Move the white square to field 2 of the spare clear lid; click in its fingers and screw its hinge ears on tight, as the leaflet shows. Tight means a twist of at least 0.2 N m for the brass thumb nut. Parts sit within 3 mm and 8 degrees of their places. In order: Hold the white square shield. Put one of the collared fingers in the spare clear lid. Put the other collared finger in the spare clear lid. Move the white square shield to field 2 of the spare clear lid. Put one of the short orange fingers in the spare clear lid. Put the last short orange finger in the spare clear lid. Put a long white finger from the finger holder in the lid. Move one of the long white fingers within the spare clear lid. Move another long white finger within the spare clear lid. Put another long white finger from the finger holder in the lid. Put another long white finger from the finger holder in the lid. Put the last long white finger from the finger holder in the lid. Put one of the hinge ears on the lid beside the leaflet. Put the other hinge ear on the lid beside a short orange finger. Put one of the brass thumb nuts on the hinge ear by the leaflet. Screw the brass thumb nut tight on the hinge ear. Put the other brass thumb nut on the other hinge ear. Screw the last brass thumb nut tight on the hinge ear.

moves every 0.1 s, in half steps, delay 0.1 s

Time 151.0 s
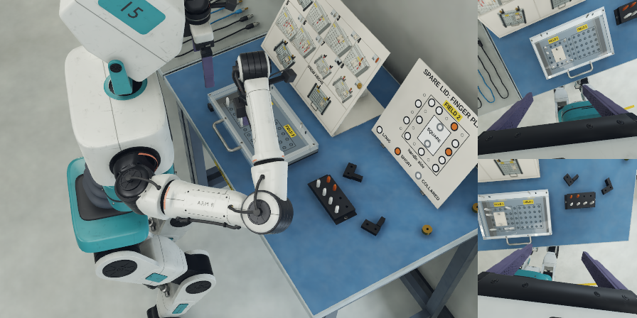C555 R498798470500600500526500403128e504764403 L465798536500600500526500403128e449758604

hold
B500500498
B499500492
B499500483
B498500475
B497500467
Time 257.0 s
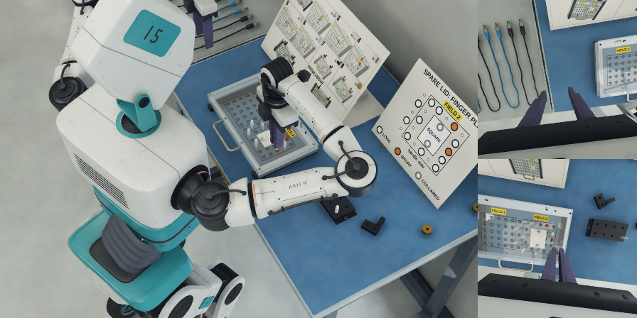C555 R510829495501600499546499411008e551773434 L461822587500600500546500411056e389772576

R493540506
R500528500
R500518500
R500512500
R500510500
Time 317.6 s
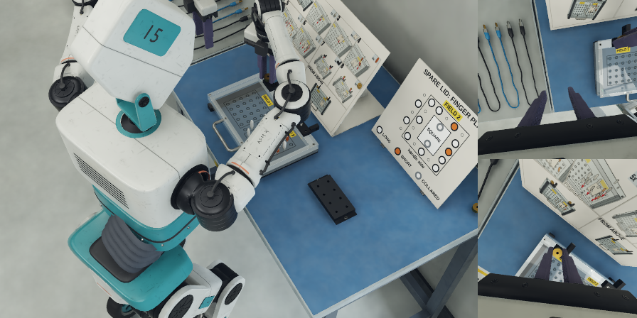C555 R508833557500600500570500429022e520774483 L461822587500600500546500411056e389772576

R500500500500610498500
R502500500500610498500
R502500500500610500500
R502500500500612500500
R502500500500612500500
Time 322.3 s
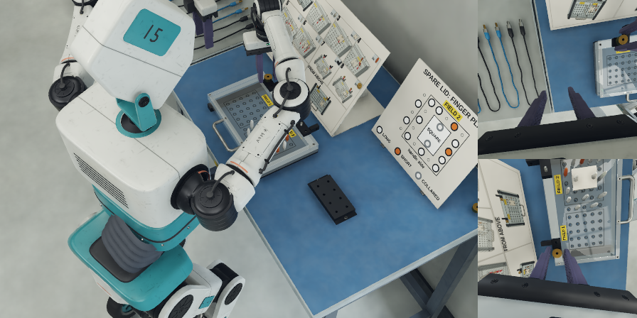C555 R508833557500600500408500460033e520773483 L461822587500600500546500411056e389772576

R500500500500390500500
R500500500498390500500
R500500500498388500500
R500500500500388500500
R502500500500390500500
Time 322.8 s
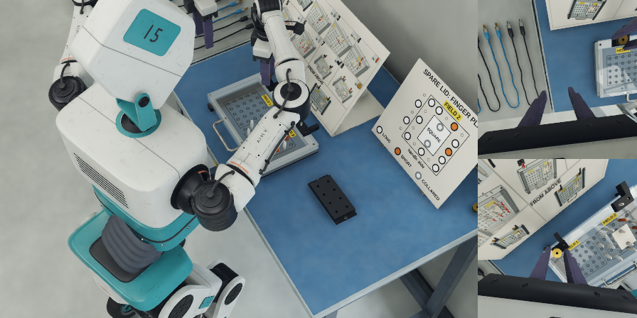C555 R508833556500600500500500400033e520774483 L461822587500600500546500411056e389772576

R500500500500390500500
R498500500500390500500
R500500500500390500500
R500500500500390500500
R500500500500390500500
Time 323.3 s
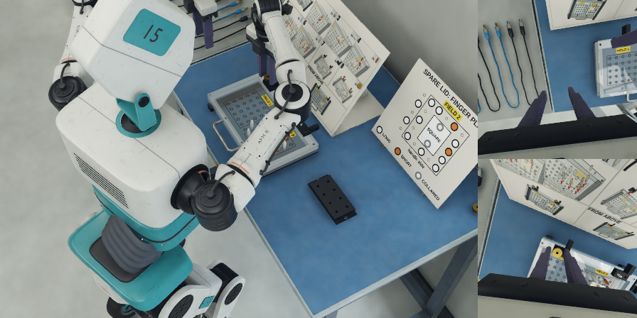C555 R508833556500600500581500441033e520774483 L461822587500600500546500411056e389772576

R500500500500414500500
R500500500500458500500
hold
hold
R500502500500502498467
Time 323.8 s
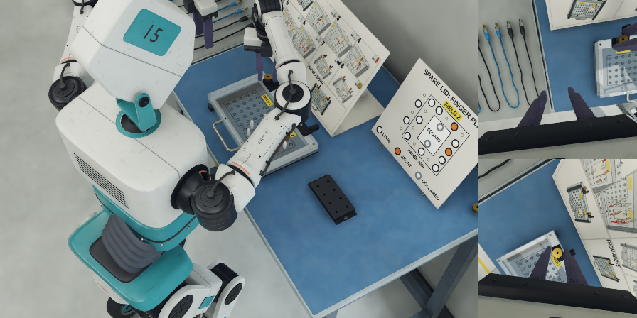C555 R508833556500600500599500487033e521775483 L461822587500600500546500411056e389772576

hold
R500500500500500500500
hold
hold
hold
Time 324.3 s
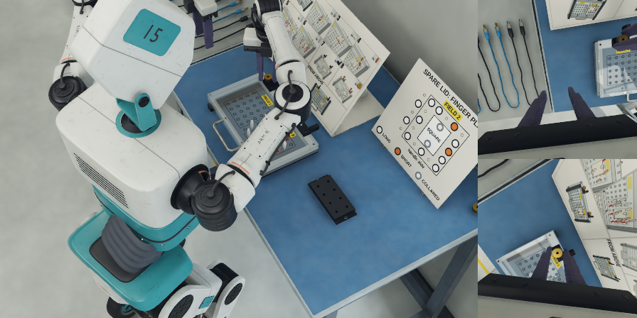C555 R508833556500600500599500486022e520775483 L461822587500600500546500411056e389772576

hold
hold
R500500500500524500500
R500500500500566500500
R500500500500594500500
R500500500500602500500
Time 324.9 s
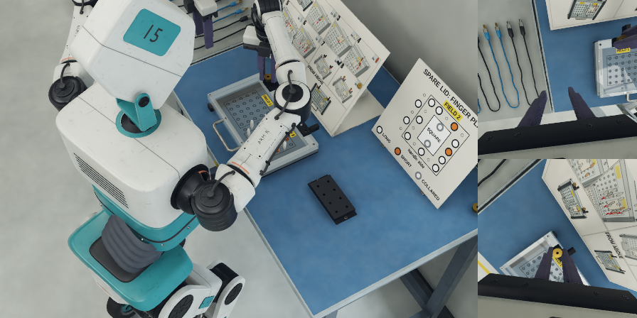C555 R508833556500600500589500455022e520774483 L461822587500600500546500411056e389772576

R500500500500604500500
R500500500500604500500
R502500500500604500500
R502500500500604500500
R502500500500606500500
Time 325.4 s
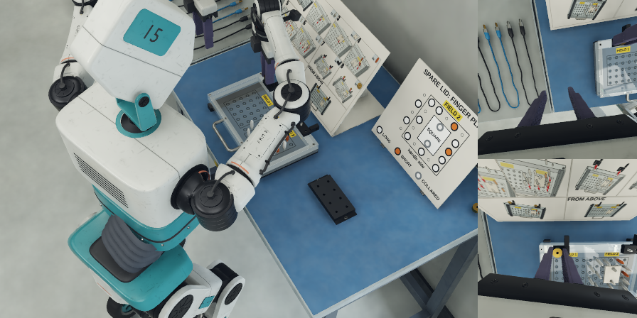C555 R508833557500600500513500401022e520774483 L461822587500600500546500411056e389772576

R502500500500606500500
R502500500500604500500
R501498498500604500500
R501498498500604500500
R501498498500604500500
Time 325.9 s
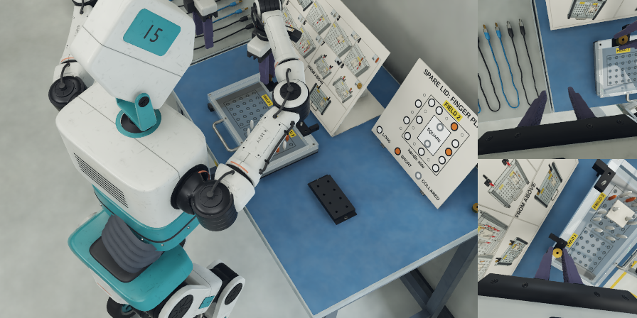C555 R508833557500600500424500435022e520773483 L461822587500600500546500411056e389772576

R501498498500604500500
R500498498500604500500
R500498498500604500500
R500498498500604500500e500488498
R500498498500606500500
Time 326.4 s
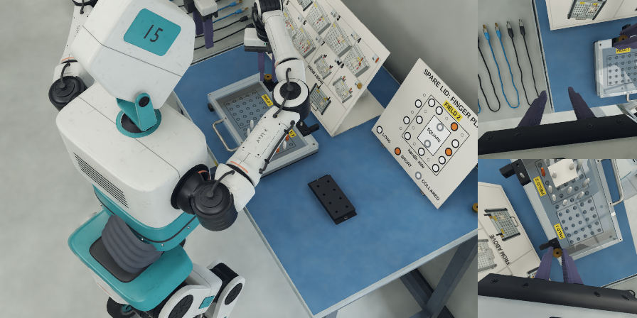C555 R508833557500600500407500537022e520772483 L461822587500600500546500411056e389772576

R500498498500606500500
R500498498500604500500
R500498498500604500500
R500498498500606500500
R500498498500608500500
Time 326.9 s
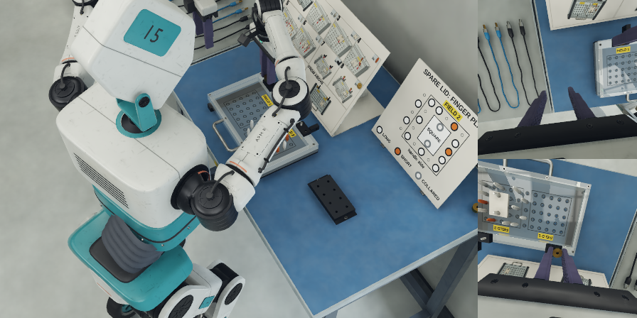C555 R508833557500600500468500595023e520770482 L461822587500600500546500411056e389772576

R500498500500586500500
R500498500498544500500
hold
hold
hold
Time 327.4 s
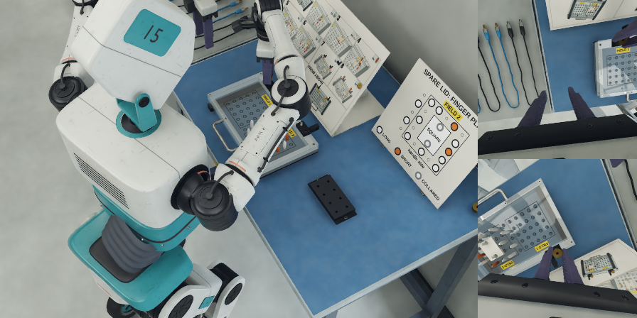C555 R508833557500600500517500599023e519770482 L461822587500600500546500411056e389772576

hold
hold
R500498498
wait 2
R500498498500544500500
R500498498500580500500
R501498498500560500500
R501498498
hold
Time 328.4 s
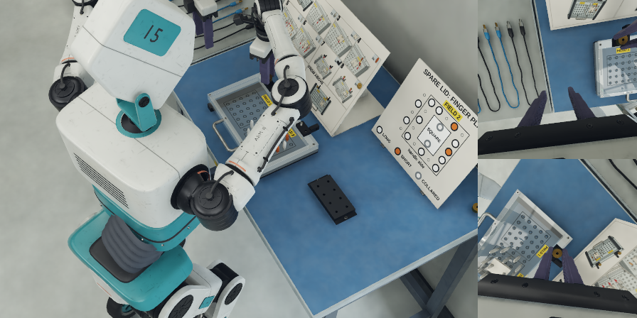C555 R508833557500600501552500585023e520769482 L461822587500600500546500411056e389772576

hold
R500498498498504500514
R500498498498504500512
hold
R500498498500502500500
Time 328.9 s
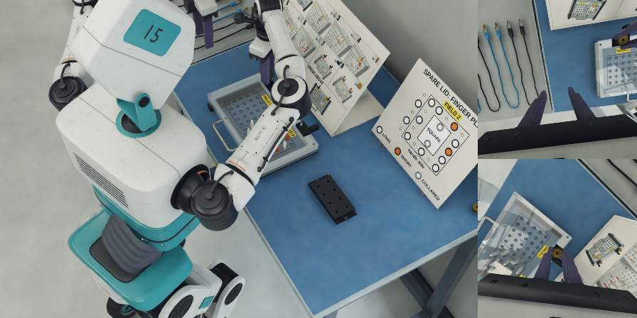C555 R508833556500600500553500585037e519769482 L461822587500600500546500411056e389772576

hold
hold
R500490500
R501470496
R515462476500494498500
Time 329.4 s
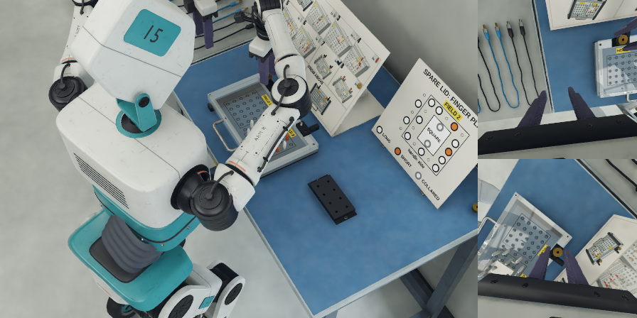C555 R508829556500600500553500585035e519768482 L461822587500600500546500411056e389772576

R539476446497484495500
R558490423494476491505
R565498411494472491500
R565500409496472491500
R565500409495472489500
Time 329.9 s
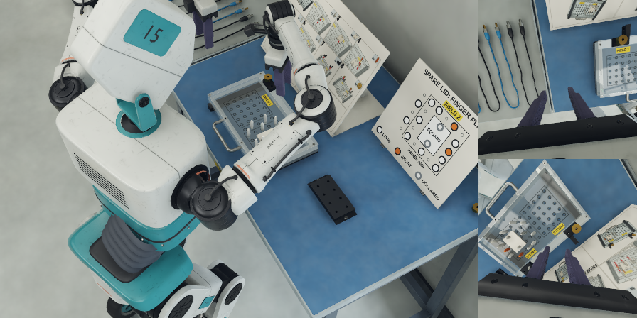C555 R524827533509600498532499595040e536764464 L461822587500600500546500411056e389772576

R565500409495470489500
R565500411495470489500
R567500410495472489500
R568500412495472489500
R568498414497472488500
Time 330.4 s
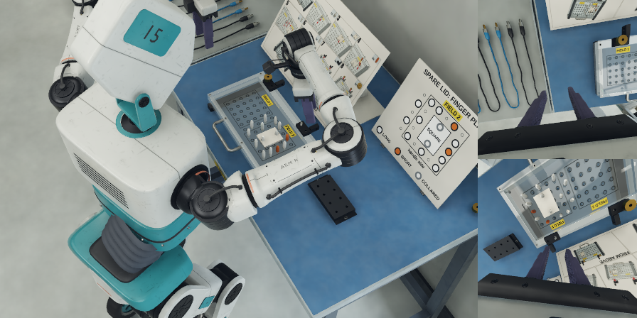C555 R540827511519598499507499600040e548764440 L461822587500600500546500411056e389772576

R571498418498472490500
R573500419500472490500e513510398
R576500421499472488500e506512396
R579500424499472488500
R580500428502472489500
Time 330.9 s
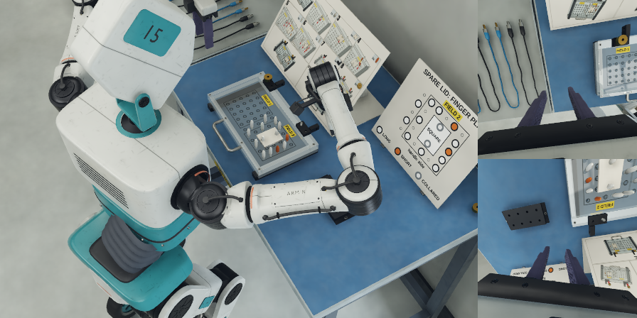C555 R561826489529596506480500598040e551768411 L461822587500600500546500411056e389772576

R582500429502472489500
R585500433504472489500
R585500435504472489500
R588500436504472489500
R586500439504472489500
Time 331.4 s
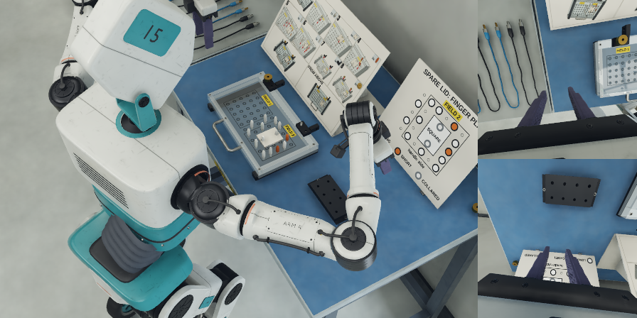C555 R586826469535592520452500588040e545778386 L461822587500600500546500411056e389772576

R586500437505472488500
R586500437506472490500
R586498437506472490500
R586500439506472490500
R586500439508472490500
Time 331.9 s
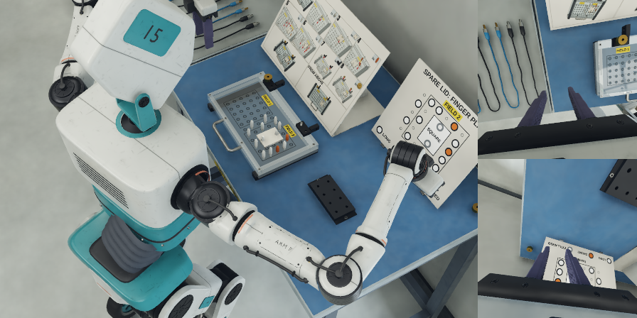C555 R610827452535587535431500572040e538783374 L461822587500600500546500411056e389772576

R587500451508474492500
R591502468506478492500
R590506497503486495500
R585508521e542472572 Le500502500
R574518536500498498500
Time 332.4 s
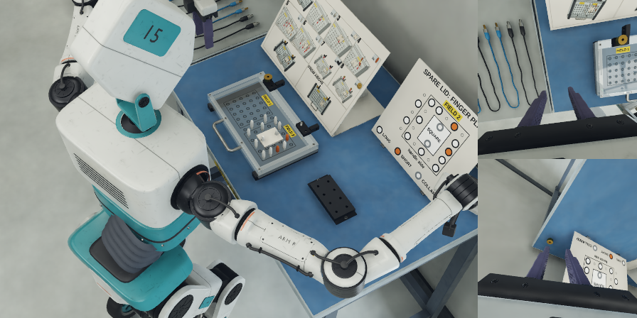C555 R634828449533584543421499562040e544780383 L461822587500600500546500411056e389772576

R564528538
R546542528
R523540517
R506530509
hold
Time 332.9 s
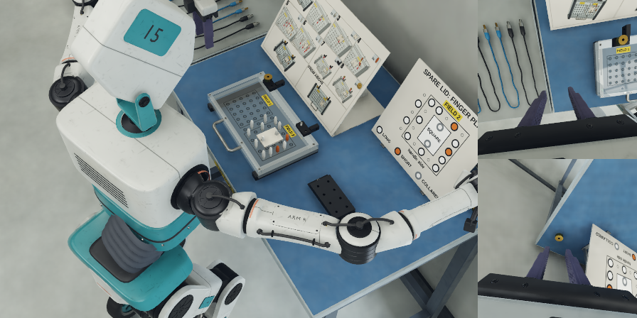C555 R642837453533584543421500562040e549780396 L461822587500600500546500411056e389772576

hold
R500500500
hold
R500506500
R498514500
R498520500
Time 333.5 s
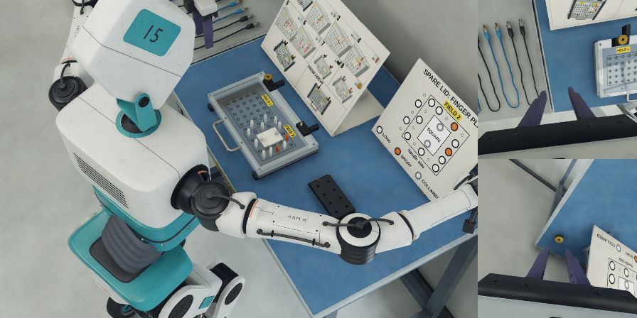C555 R642838453533584543421500562040e549781396 L461822587500600500546500411056e389772576

R500522500
R500522500
R500522500
R500522500
R500522500
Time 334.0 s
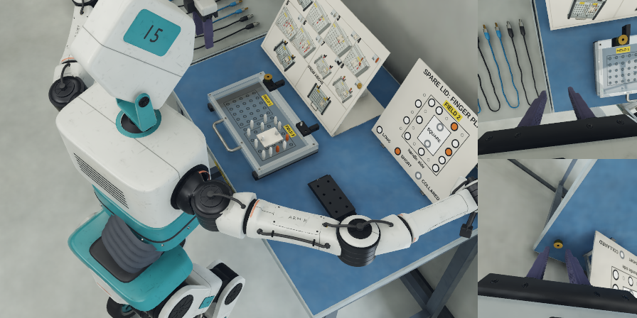C555 R641844453533584543421500562040e549783396 L461822587500600500546500411056e389772576

R500520500
R500520500
R500516500
hold
hold
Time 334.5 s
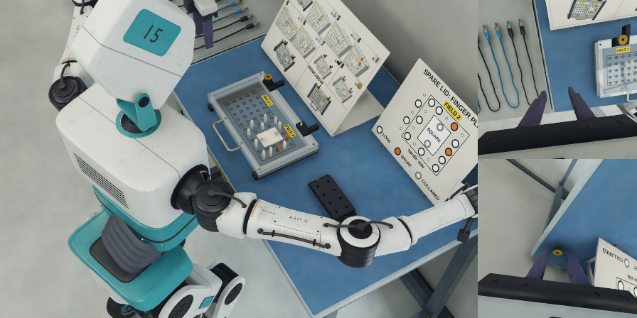C555 R641849453533584543421500562040e550784397 L461822587500600500546500411056e389772576

R500498500500500500460
hold
R500500500
hold
hold
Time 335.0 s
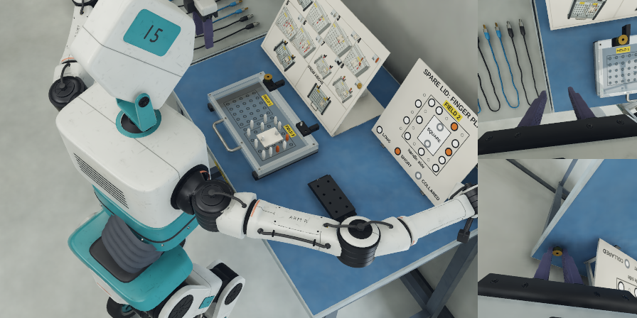C555 R641849453533584543421500562023e550784397 L461822587500600500546500411056e389772576

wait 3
R500502500
hold
hold
R500480500
R496458499
R476448487
R454452472
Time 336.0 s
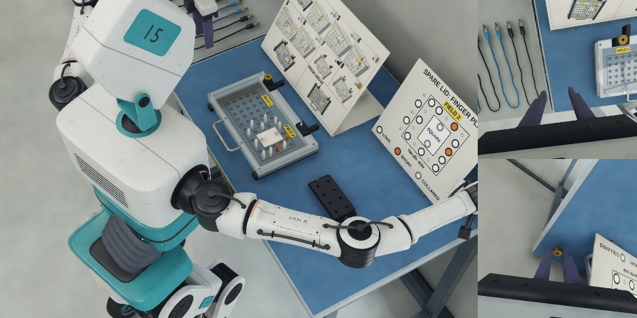C555 R638840452534584543421500562023e548782393 L461822587500600500546500411056e389772576

R429464461
R411476461
R400482485500496500500
R399482516500490502500
R404484545500486502500
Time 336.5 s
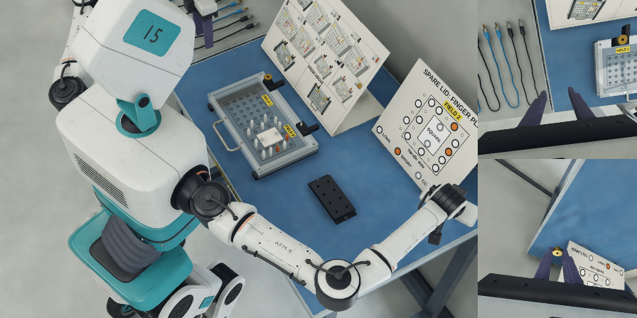C555 R616834447533583544420501560023e535785371 L461822587500600500546500411056e389772576

R410486562500486502500
R412488570500486502500
R414488572500484502500
R414486572500484502500
R414486570500486502500
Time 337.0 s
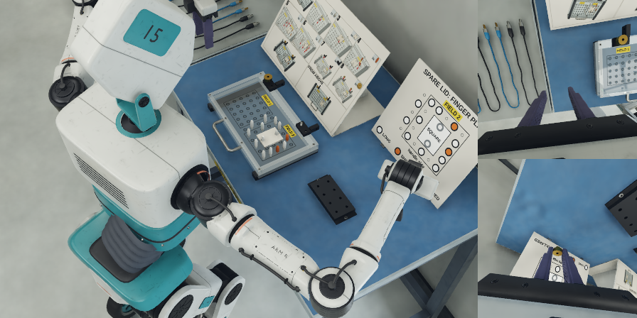C555 R592830466527584548412500548023e535785370 L461822587500600500546500411056e389772576

R414486570500486500500
R414486570500486500500
R416486569500486502500
R414486570500484502500e525480537 Le500500498
R414486570500486502500
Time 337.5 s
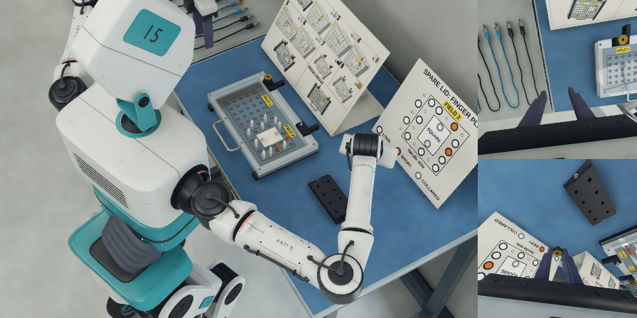C555 R568827485520584551407500536023e541782378 L461822587500600500546500411056e389772576

R416484569500486500500
R413492568500486500500
R416492569502486500500
R414496570502486501500
R413500568500486502500e522472575
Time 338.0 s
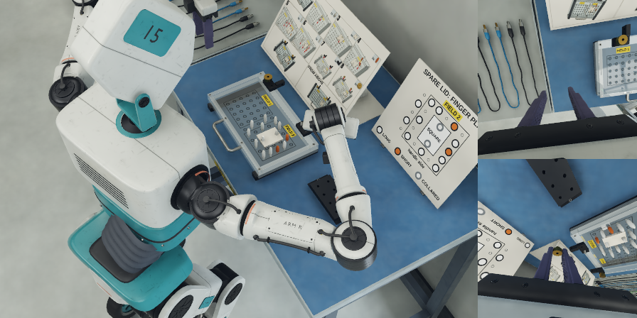C555 R545824504514584553403500524023e548775395 L461822587500600500546500411056e389772576

R421504564500486500500e517472574
R433508555500488500500e512480569
R458522532e508496541
R483528514502498501500e504506516
R495520503502498501500
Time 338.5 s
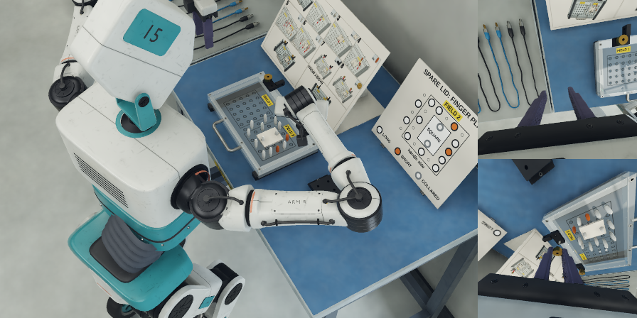C555 R530829516509584554401500517023e551771409 L461822587500600500546500411056e389772576

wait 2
R500500500
hold
R500502500
R500504498
R500504498
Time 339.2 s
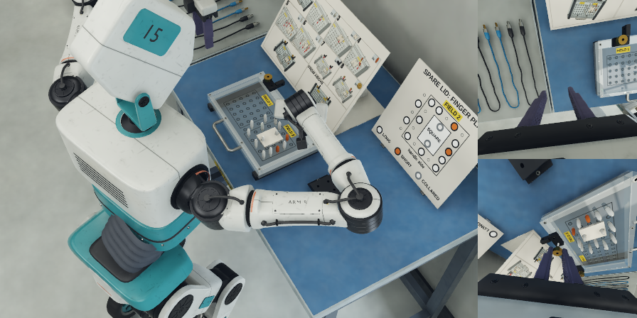C555 R530830516509584554401500516023e551772409 L461822587500600500546500411056e389772576

R500506500
R500508500
R500508500
hold
hold
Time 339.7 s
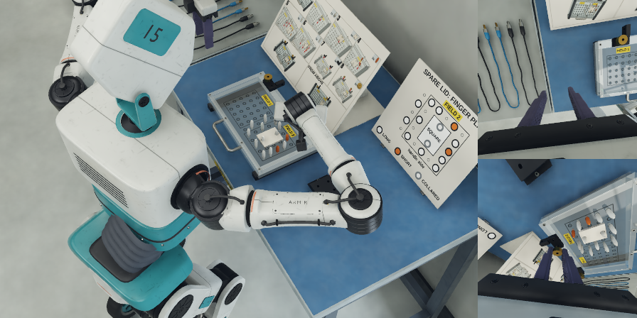C555 R530832516509584554401500516023e551773409 L461822587500600500546500411056e389772576

R500500500
hold
hold
R500502500
R500504500500500500515
R500502500500500500512
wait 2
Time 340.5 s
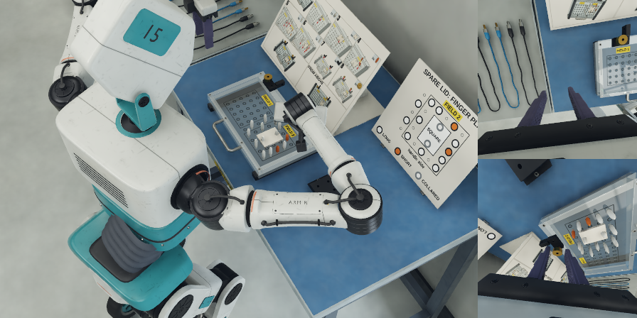C555 R530832516509584554401500516035e552773409 L461822587500600500546500411056e389772576

R500500500498500500500
R502502500486500501500
R502502500476500504500
R500502500470500505500
R499502496470500505500
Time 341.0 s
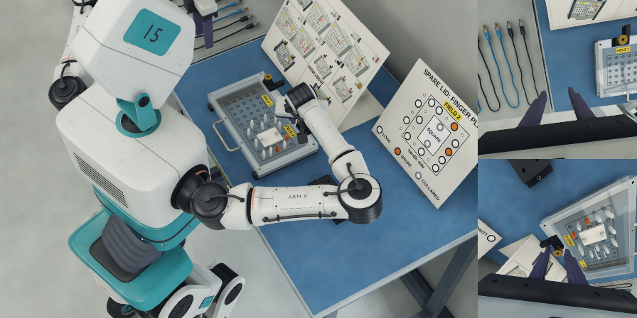C555 R530832515506592538401500516035e552770417 L461822587500600500546500411056e389772576

R499502496470500505500
R500502498470500503500
R500500498470500503500
R500500498470500505500
R500500498470500505500
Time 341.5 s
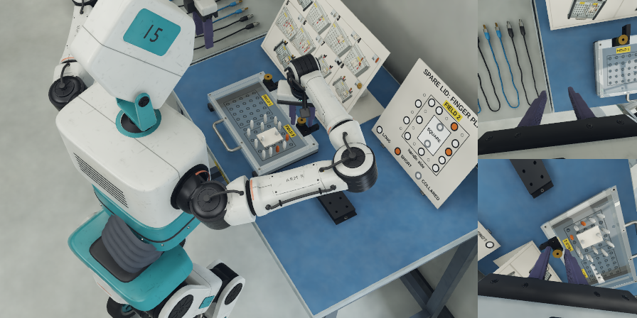C555 R530833515501599511401500516035e550765433 L461822587500600500546500411056e389772576

R500500498472494503500
R500500498482456500500
R500500498494414499500e497502513
R500500498500396500500
R500500500500394500500
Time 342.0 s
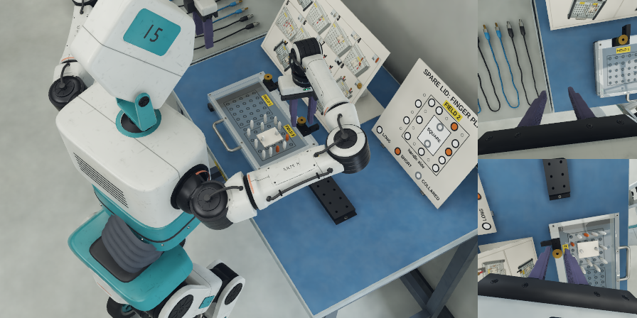C555 R530833514500600500411500454035e548765441 L461822587500600500546500411056e389771576

R500500502500394500500
R500500502500392500500
R500500500500392500500e501506498
R500500500500394500500
R500500500500394500500
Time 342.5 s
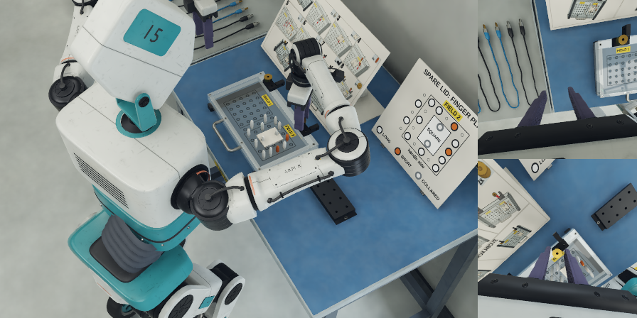C555 R530833515500600500491500400035e548768442 L461822587500600500546500411056e389772576

R500500500500394500500
R502500500500392500500
R500500500500392500500e500504502
R500500500500394500500
R500500500500394500500
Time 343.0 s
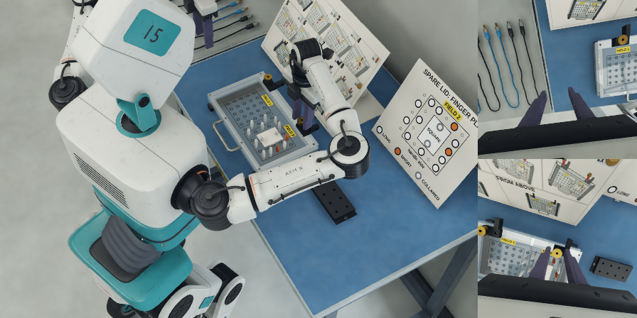C555 R530832515500600501574501432035e549771441 L461822587500600500546500411056e389772576

R500500500500394500500
R500500500500400498500
R500500500500438498500
R500502500500478500500
R500500500
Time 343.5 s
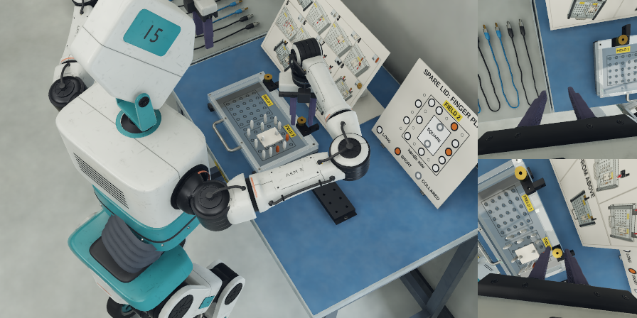C555 R530833514500600501600500494035e549773442 L461822587500600500546500411056e389772576

R500500500500500500465
hold
hold
hold
hold
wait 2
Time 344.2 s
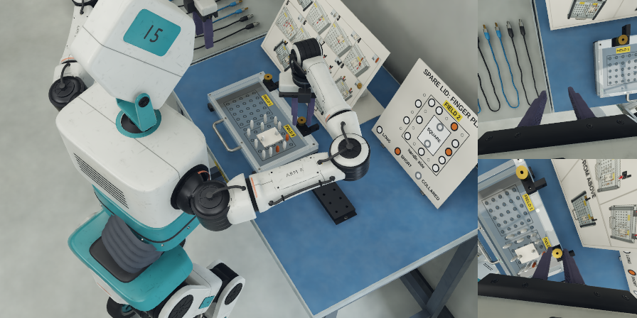C555 R530833514500600500600500494023e549773442 L461822587500600500546500411056e389772576

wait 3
R500502500
R500504500500508500500
R500504500500546500500e500494498
R500504500500588500500
R500504500500608500500
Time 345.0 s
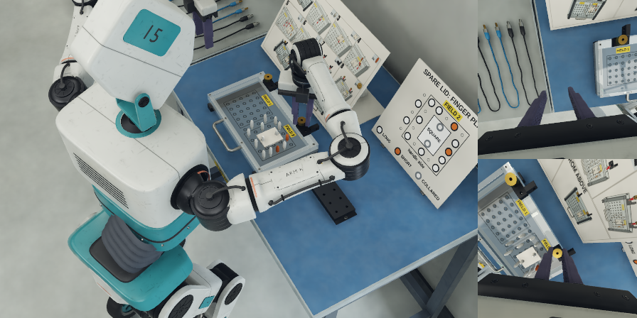C555 R530833514500600500592500461022e549772442 L461822587500600500546500411056e389772576

R500504500500612500500e498490500
R500504500500612500500
R500504500500612500500
R500504500500612500500
R500504500500612500500e498488499
